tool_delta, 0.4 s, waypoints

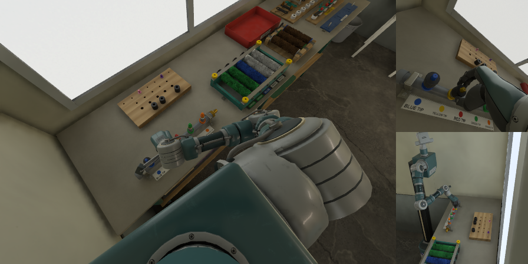R -154 644 208, -1 100 1, -57 -1 82, 24, tips 14 27 124, 24 66 126, 6 66 125, -10 43 56, -22 42 51. Base. Head -34 66. Camera 753, 0 91 41, 100 0 0

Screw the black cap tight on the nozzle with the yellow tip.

R502499500500499557485t505515496i499491498m500496499r500500500l500500500 B500500500
